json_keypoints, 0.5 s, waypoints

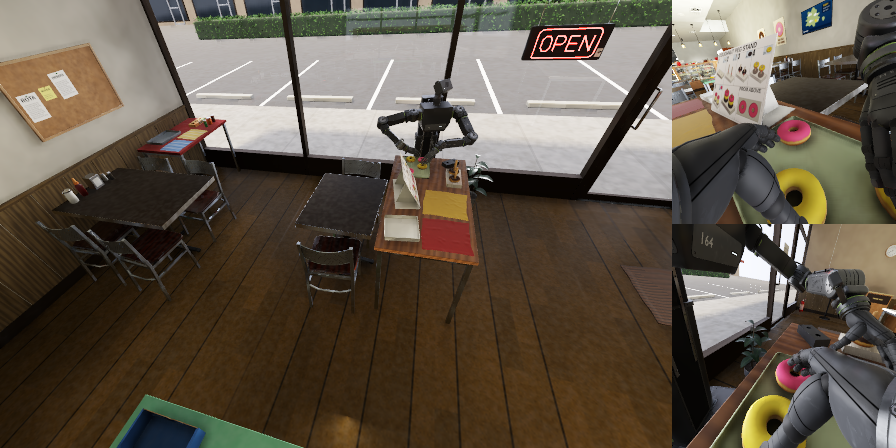R 301 -238 81, -49 21 -84, 28 96 7, 81, tips 13 -19 99, 18 97 99, 3 98 100, -11 99 98, -24 95 81. L 442 -163 81, -28 -45 -85, -79 61 -7, 81, tips 12 18 99, 18 -97 99, 4 -98 101, -11 -98 98, -24 -94 81. Base. Camera 2729 -892 1401, -75 -4 -67, 1 100 -6
{"right": {"points": [359.9, -262.4, 182.0, 286.7, -285.9, 77.1, 314.4, -189.5, 84.3], "thumb": [12.7, -18.7, 98.8], "index": [17.8, 97.3, 99.2], "middle": [3.1, 97.7, 100.2], "ring": [-10.8, 98.5, 98.0], "little": [-23.7, 94.7, 80.6]}, "left": {"points": [475.7, -108.3, 182.7, 402.2, -131.8, 77.9, 481.3, -193.7, 84.7], "thumb": [12.3, 18.1, 99.2], "index": [17.6, -97.0, 99.2], "middle": [3.6, -97.6, 100.5], "ring": [-10.5, -98.1, 98.0], "little": [-23.8, -94.0, 81.4]}, "base": [0.0, 0.0, 0.000]}

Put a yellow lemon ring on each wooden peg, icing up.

{"right": {"points": [361.8, -262.2, 123.0, 288.6, -285.7, 18.0, 316.3, -189.3, 25.3], "thumb": [12.6, -18.9, 98.7], "little": [-23.6, 94.3, 81.0]}, "left": {"points": [476.0, -111.0, 123.6, 402.7, -134.7, 18.8, 481.1, -197.0, 26.2], "thumb": [12.4, 18.2, 99.2], "index": [17.6, -96.5, 99.4], "middle": [3.6, -97.7, 100.5], "ring": [-10.4, -97.6, 97.9], "little": [-24.2, -95.5, 80.0]}, "base": [0.1, 0.1, 0.001]}
